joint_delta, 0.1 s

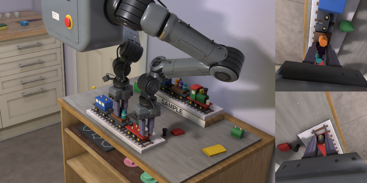R joints 57 41 -115 130 -67 -48 99, 169 -176 88, 0 0 -100, -97 25 0, 24. L joints 73 -5 -124 116 -67 -29 120, 169 -1 100, 0 0 -100, 100 0 0, 29. Torso joints 763. Base. Camera -677 -1137 871, 58 70 -43, 78 -62 4

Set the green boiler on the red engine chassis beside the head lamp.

R516496506527461509546500 L520500524532472516533500 B500500500
